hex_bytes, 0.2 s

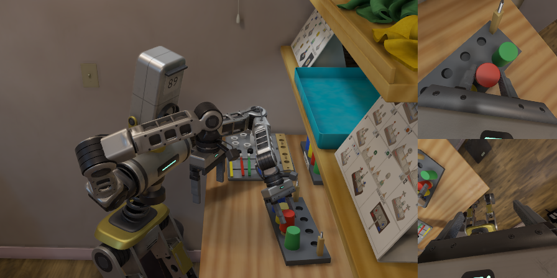R -5 701 1086, 0 100 0, -52 0 -85, 110. L 268 1001 1360, 35 82 -45, -79 0 -61, 48. Base. Camera 1932, 0 46 89, 100 1 0

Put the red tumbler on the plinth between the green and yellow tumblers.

8008008008008008000007FB8008187F981480D936800800800
